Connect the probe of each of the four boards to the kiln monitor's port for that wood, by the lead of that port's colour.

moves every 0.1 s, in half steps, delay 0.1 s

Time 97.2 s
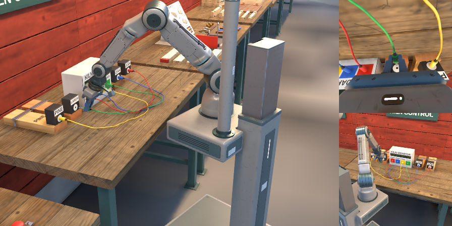C526 R402699673461591515463500407014e485585645

R486502502
R481502503
R483502507
R481500509
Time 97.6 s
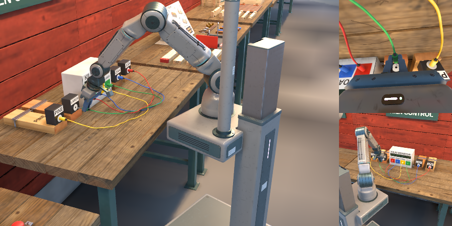C526 R400699673461591515464500407014e484586644

R478500509
R475500508
R471500509
R471500510
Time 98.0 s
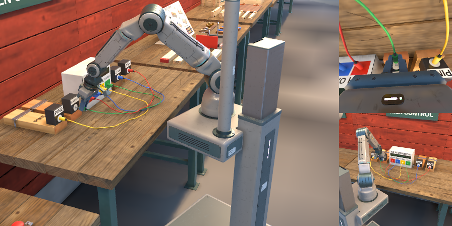C526 R395699675461591515463500407014e481589645

R471500510
R470500511
R467500511
R475500508
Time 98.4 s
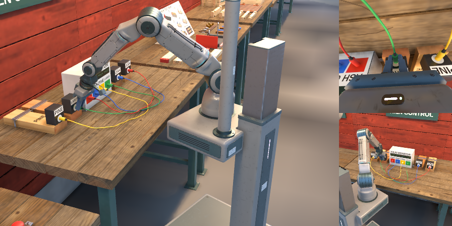C526 R391699677462591515463500407014e479592646

R477500507
hold
hold
R490500501
R500500497
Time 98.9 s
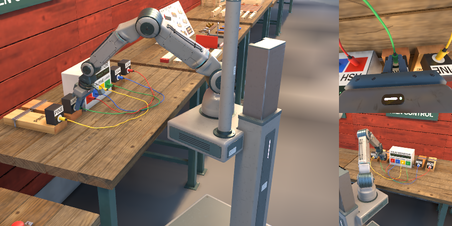C526 R391699677463592515463500407014e478592646

R502500496
hold
hold
R502500499500500500518
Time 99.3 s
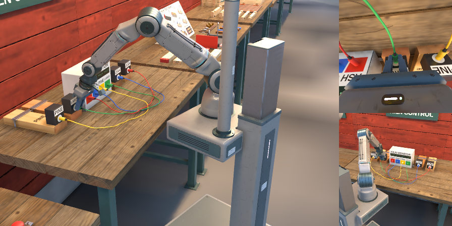C526 R391699677461591515463500407014e479591646

hold
hold
hold
hold
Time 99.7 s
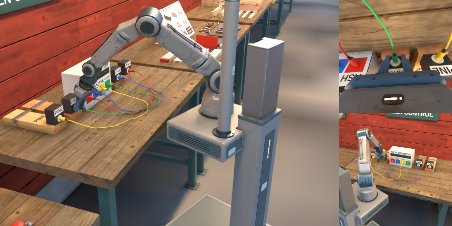C526 R391699676461591515463500407032e479591646

hold
R507482499
R516464494
R529440491
R539428484
